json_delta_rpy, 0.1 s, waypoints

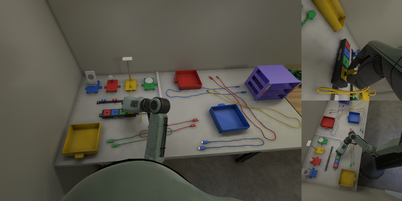R 582 -48 53, 51 -1 -86, 38 90 21, 1, tips 17 43 148, 23 72 150, 8 54 76, -13 52 67. Base. Head -17 51. Camera 102 -22 721, 60 -18 -78, -29 -96 0

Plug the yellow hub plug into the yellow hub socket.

{"arm": {"position": {"x": 0.0, "y": -2.1, "z": -2.2}, "rotation": {"roll": 0.0, "pitch": 0.0, "yaw": 3.5}, "grip": 0.00, "thumb": {"thumb_x": 5.4, "thumb_y": 21.2, "thumb_z": -7.7}, "index": {"index_x": 2.4, "index_y": -21.8, "index_z": -8.2}, "ring": {"ring_x": 0.0, "ring_y": 0.0, "ring_z": -0.1}}, "base": {"forward": 0.7, "left": 0.0, "turn_left": 0.0}, "head": {"pan": 0.2, "tilt": 0.0}}
